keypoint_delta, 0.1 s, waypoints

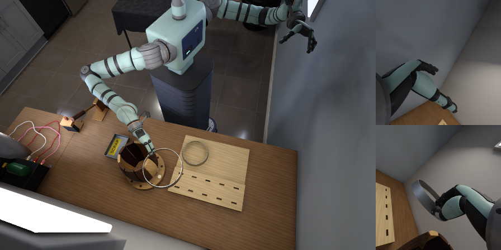R -197 809 312, 30 83 -48, 43 -56 -70, 0, tips 12 34 103, 17 47 105, 3 46 105. L 362 511 597, -59 22 -78, -77 15 62, 81, tips 13 10 103, 18 -89 104, 3 -89 105. Base. Camera 1115, -5 88 48, 100 5 0

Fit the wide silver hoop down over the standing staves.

R400508546502498497507492492t503517493i500490496m501494496 L499499501500502499501502499 B500500500
